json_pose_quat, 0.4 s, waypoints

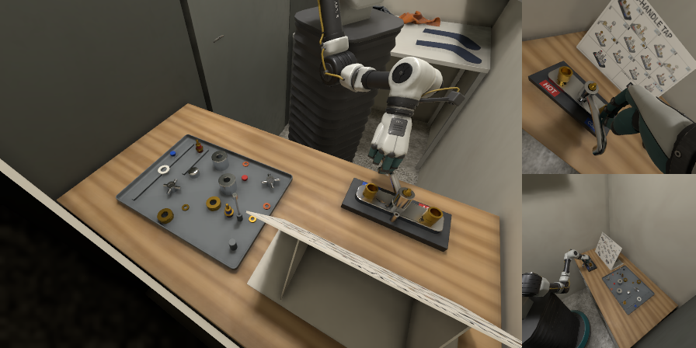R 526 -314 111, 0 0 -100, 65 -76 0, 0, tips 15 42 124, 23 51 125, 7 51 125, -10 41 61, -21 40 54. Base. Camera 747 -781 589, -58 28 -76, 47 88 -4
{"arm": {"position": [0.526, -0.314, 0.111], "rotation": [0.000, 0.938, 0.347, -0.001], "gripper": 0.000, "thumb": [0.015, 0.042, 0.124], "index": [0.023, 0.051, 0.125], "middle": [0.007, 0.051, 0.125], "ring": [-0.010, 0.041, 0.061], "little": [-0.021, 0.040, 0.054]}, "base": [0.000, 0.000, 0.000]}

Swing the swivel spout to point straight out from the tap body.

{"arm": {"position": [0.526, -0.302, 0.110], "rotation": [0.000, 0.875, 0.484, 0.003], "thumb": [0.016, 0.050, 0.121], "index": [0.022, 0.047, 0.124], "middle": [0.006, 0.047, 0.123], "ring": [-0.010, 0.042, 0.059], "little": [-0.021, 0.041, 0.052]}}
